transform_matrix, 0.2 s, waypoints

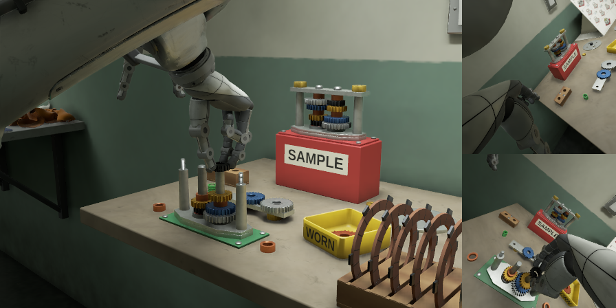R 519 155 115, 0 0 -100, 92 39 0, 21, tips 16 32 134, 25 69 135, 7 70 135, -11 46 60. L 500 480 189, 0 0 -100, -100 0 0, 104, tips 9 10 133, 25 -112 135, 6 -113 135, -11 -113 131. Camera 236 -559 303, 38 90 -23, 92 -39 -1
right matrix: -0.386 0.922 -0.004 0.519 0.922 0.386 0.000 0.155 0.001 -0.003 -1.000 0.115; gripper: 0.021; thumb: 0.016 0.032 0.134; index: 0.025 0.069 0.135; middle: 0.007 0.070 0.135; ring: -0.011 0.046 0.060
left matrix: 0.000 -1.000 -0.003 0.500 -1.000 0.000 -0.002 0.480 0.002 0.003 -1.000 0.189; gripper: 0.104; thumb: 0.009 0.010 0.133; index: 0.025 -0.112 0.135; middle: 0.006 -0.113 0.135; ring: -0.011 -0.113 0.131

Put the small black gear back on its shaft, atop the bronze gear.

right matrix: -0.393 0.920 -0.003 0.519 0.920 0.393 -0.003 0.155 -0.002 -0.004 -1.000 0.081; gripper: 0.007; thumb: 0.016 0.042 0.132; index: 0.025 0.066 0.134; middle: 0.007 0.064 0.133
left matrix: 0.000 -1.000 -0.002 0.500 -1.000 0.000 -0.001 0.480 0.001 0.002 -1.000 0.189
